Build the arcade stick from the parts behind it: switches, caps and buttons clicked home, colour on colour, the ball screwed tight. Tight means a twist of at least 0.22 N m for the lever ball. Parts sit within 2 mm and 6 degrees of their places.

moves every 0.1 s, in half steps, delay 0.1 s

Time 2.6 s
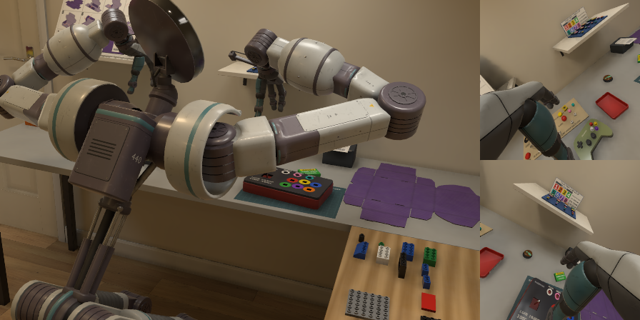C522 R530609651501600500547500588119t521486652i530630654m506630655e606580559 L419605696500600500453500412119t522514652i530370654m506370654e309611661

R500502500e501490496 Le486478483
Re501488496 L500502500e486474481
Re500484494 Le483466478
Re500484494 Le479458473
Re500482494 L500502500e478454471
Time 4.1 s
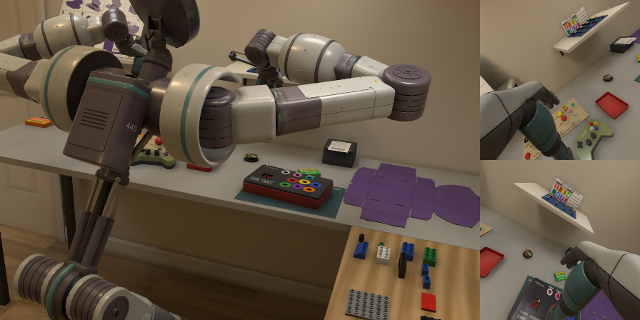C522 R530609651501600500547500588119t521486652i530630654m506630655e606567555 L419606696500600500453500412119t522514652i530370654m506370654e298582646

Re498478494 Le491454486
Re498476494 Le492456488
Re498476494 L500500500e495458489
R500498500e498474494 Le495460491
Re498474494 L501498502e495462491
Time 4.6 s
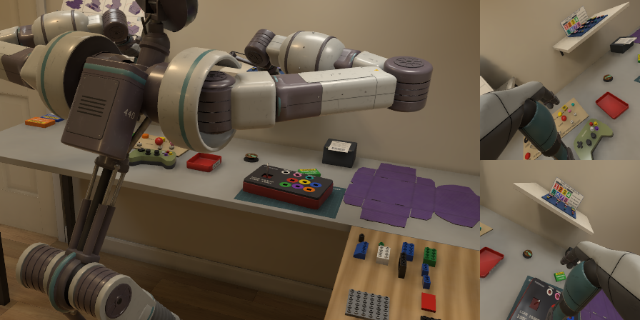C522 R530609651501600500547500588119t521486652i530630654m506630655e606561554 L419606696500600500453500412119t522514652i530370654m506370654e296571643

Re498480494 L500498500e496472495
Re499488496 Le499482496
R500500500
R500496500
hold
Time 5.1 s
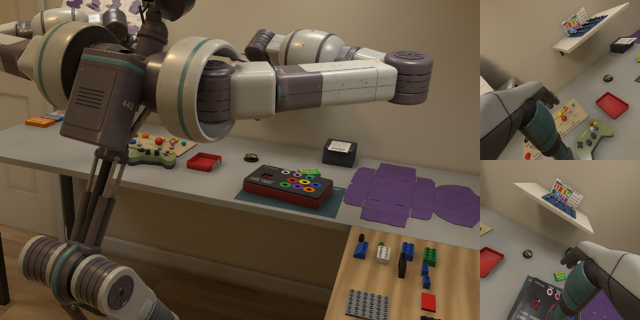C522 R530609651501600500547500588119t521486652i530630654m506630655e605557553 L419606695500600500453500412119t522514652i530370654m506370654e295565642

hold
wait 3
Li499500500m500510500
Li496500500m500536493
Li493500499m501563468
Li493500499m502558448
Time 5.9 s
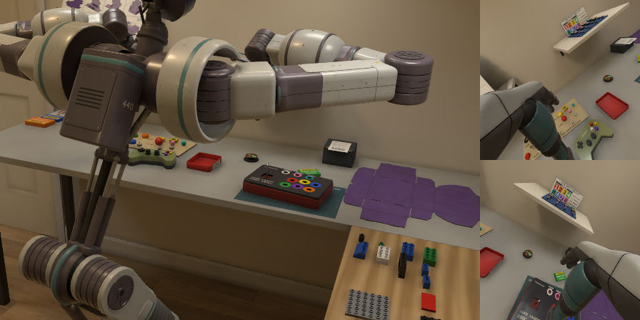C522 R530609651501600500547500588119t521486652i530630654m506630655e605557553 L419605695500600500453500412110t522514652i527371653m506396651e295565642

Lm503535450
hold
Lm501504489
Lm500501496
hold
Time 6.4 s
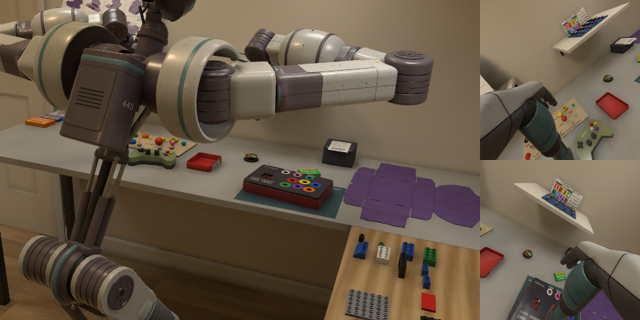C522 R530609651501600500547500588119t521486652i530630654m506630655e605557553 L419605695500600500453500412085t522514652i522371653m509446594e295565642

hold
R511500496 L499502503t500497501i500510502
R529500493 L498506507t500494501i500513502
R558500486500502500500 L495512512t500491501i500514501
R583500478e514504412 L495518516t500490500i500512500
R606500471500504500500e515506388 L490526522t500490500i500511500
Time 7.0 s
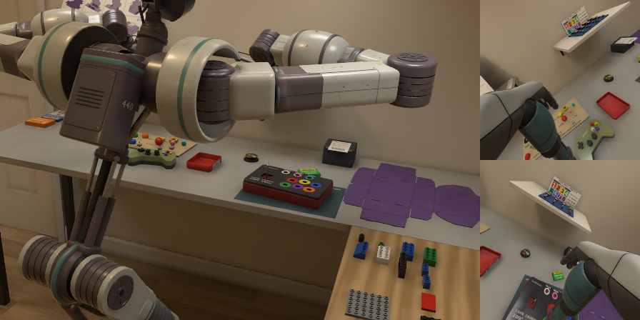C522 R535609650501600500547500588119t521486652i530630654m506630655e607558547 L418607697500600500453500412072t522507653i522384655m508445593e295565642

R616498468500504500500e510504384 L488532529t500489500i500511496
R618502467500506500500 L485540534500502500500t500489500i501510491
R619498471 L483544541500504500500t500490499i502509486
R619500471500504500500 L484546543502504499500t500490494i502509485
R621500471500506500500 L482548543502504499500t501489486i502509490
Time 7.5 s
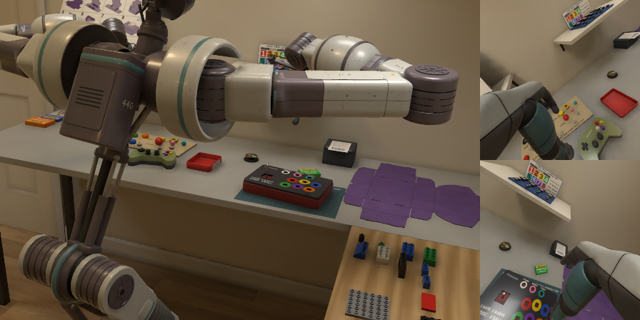C522 R563609642501600500550500586119t521486652i530630654m506630655e609560520 L415615704500600500451500413046t522491653i523403645m508445593e294564640

R620500469 L482548543t502489482i502509496
R618500469502504499500e488502422 L482548543500504500500t501491486i501510499
R618498469502506499500e487498433 L484548543t501492493i501505500
R618498469 L482546543500504500500t500491498i500505500
R618500469500506500500 L482550543t500492500i500504500
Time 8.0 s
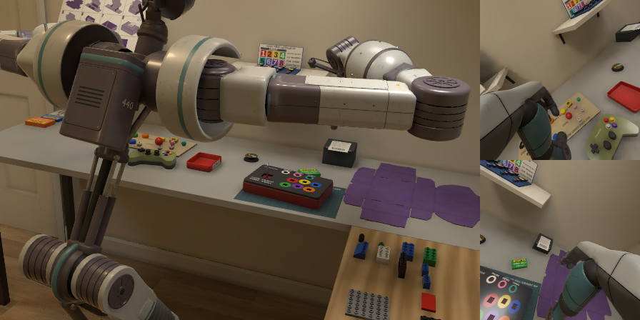C522 R593609634500600500554500584119t521486652i530630654m506630655e606562500 L411627715500600500448500414022t524474634i526417635m508446593e295565641

R620500469 L483546545502504499500t500494500
R618500469500504500500 L484548543t500498500
R620500469499504498500 L482548543502504499500t500498500
R619500471499506498500 L483548541t500498500
R619500471 L483550541500504500500t500500499i500502499
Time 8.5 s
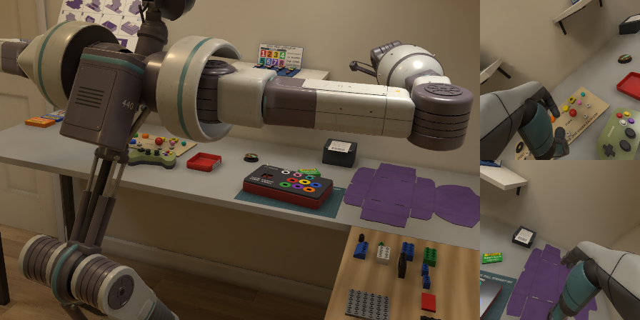C522 R622609626500600500557500582119t521486652i530630654m506630655e603564490 L407639726500600500446500416012t524466634i526421635m508446593e296570643

R616500470502506499500 L485552540t501496498i501505498m500500497
R612502469 L485554538501504502500t500498500i500499500m500500501
R599500475502504499500e502496499 L487554533t500497499i500502499m500500499
R582500481499504498500e503492503 L488556529502504499500t500500501i500497501m500500502
R557498486 L491556524i500498501
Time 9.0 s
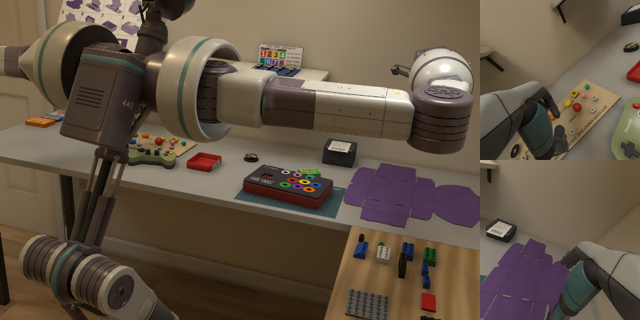C522 R650609618499600500560500580119t521486652i530630654m506630655e603564488 L403652735500600500443499418008t524462633i526422634m508446592e299577646

R535500491 L491552518500502500500m500500501
R515500495 L495544512
L498538507500502500500
L497532505
L499524504
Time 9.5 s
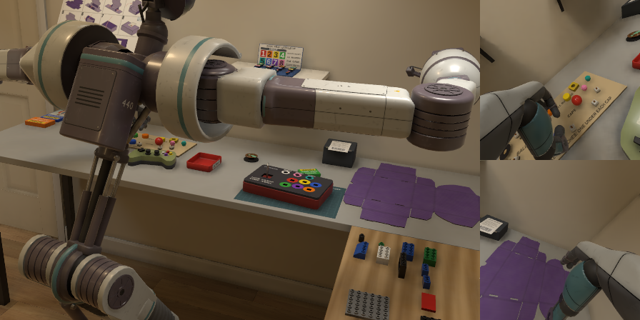C522 R659609616500600500561500579119t521486652i530630654m506630655e603563488 L401663739500600499442500419009t524462633i526421635m508446593e301583647

L501516502
L501510502
hold
hold
hold
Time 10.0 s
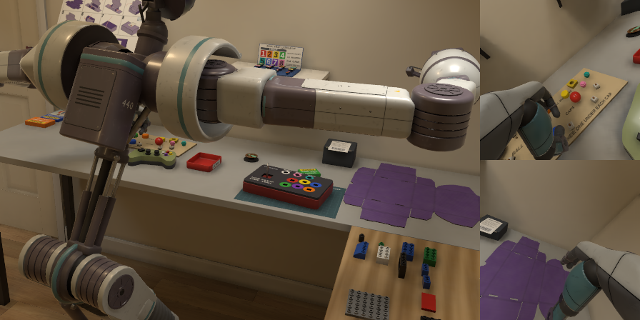C522 R659609616500600500561500579119t521486652i530630654m506630655e603563488 L401668740500600500441500419009t524462633i526421635m508446593e302585648

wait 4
L503510497
L508520493
L512532490
L512536490503502501500
L508538493
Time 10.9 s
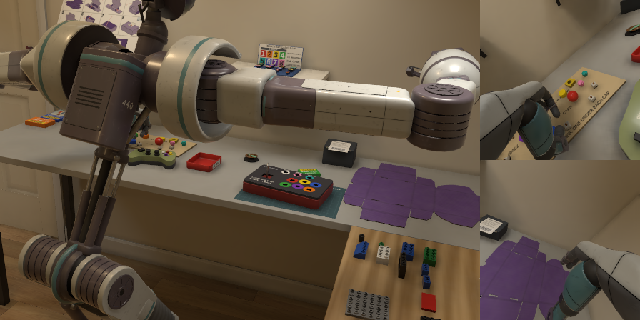C522 R659609616500600500561500579119t521486652i530630654m506630655e603563488 L402671739500600500441500419009t524462633i526421635m508446593e302587648

L505532496
L502522499
L502514499
hold
hold
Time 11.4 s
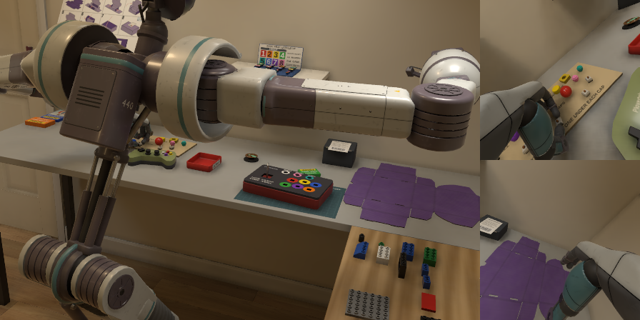C522 R659609616500600500561500579119t521486652i530630654m506630655e603563488 L403678738500600501441500420009t524462633i526421635m508446593e303590648

hold
Lt500498500i500502500
Lt500495500i500505500
Lt500495500
Li501505500
Lt500502500i500501500
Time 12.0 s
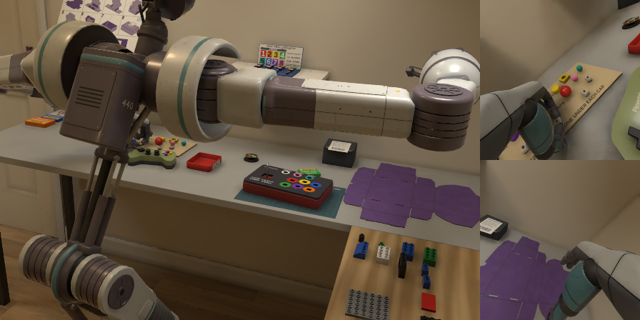C522 R659609616500600500561500579119t521486652i530630654m506630655e603563488 L404679738500600501441500420003t524458633i526425636m508446593e303590648

Lt500499498i500503498m500500499
Lt501495497i501506497m500501496
Lt501491496i501508496
Li501507497m500500496
L500492500t501491497i501508497m500500496
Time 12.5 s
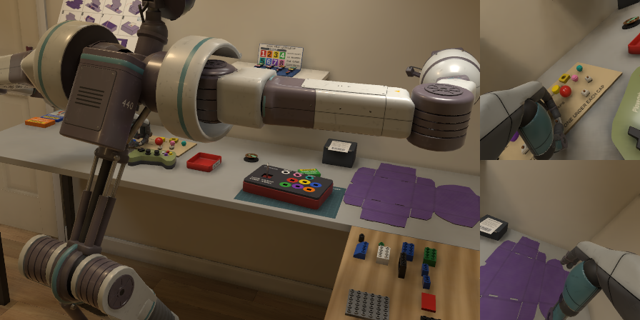C522 R659609616500600500561500579119t521486652i530630654m506630655e603563488 L404679738500600501441500420001t524458632i527427634m509446589e303590648

L499482498m500500496
L499462498500504500500m500500496
L503444497500508500500i502509496m500500496
L511422495500512500500
L525410486498518501500t502491496m500500496
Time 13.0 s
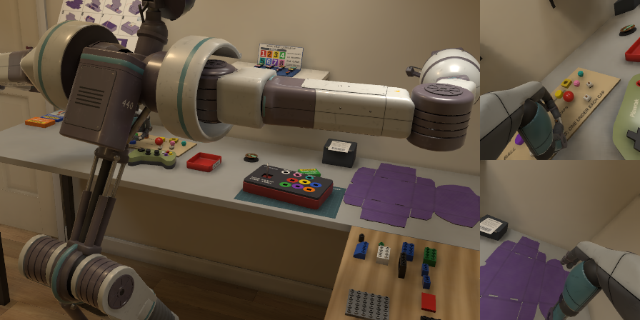C522 R659609616500600500561500579119t521486652i530630654m506630655e603563488 L404670738500600501438501422000t524457633i527428635m509446583e302587648

L544408474498522501500
L565422461499524498500
L585450450499524498500m500498498
L593474444500524500500
L600492439498524501500
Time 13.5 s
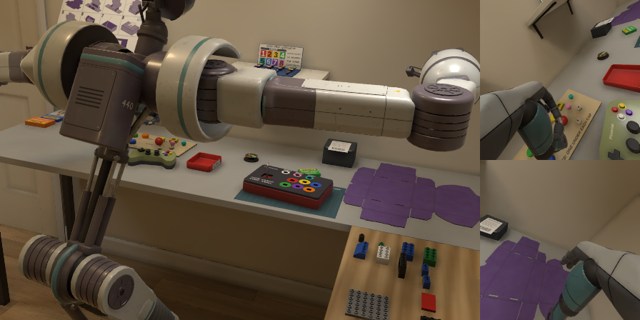C522 R659609616500600500561500579119t521486652i530630654m506630655e603563488 L419652729500600501424501435001t524457633i528428635m509445579e303585649

L601496441498524501500
L603500441498526501500
L602500439500526500500
L600500439499524498500e558550536
L600500439499524498500e562548537
